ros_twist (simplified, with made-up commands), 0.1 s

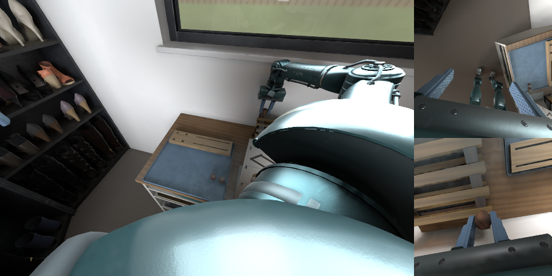R 328 -673 245, 0 0 -100, 82 57 0, 28. L 526 169 496, 0 0 -100, 0 -100 0, 110. Base. Head -42 47. Camera 88 -53 672, 51 -46 -73, -67 -74 0

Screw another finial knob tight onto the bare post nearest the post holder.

right_twist: {linear: {x: 0.020, y: -0.030, z: 0.000}, angular: {x: 0.00, y: 0.00, z: 0.00}}
right_gripper: {position: 0.000}
left_twist: {linear: {x: 0.000, y: 0.000, z: 0.000}, angular: {x: 0.00, y: 0.00, z: 0.00}}
left_gripper: {position: 0.110}
cmd_vel: {linear: {x: 0.000, y: 0.000}, angular: {z: 0.00}}
head: {pan: 0.00, tilt: 0.00}
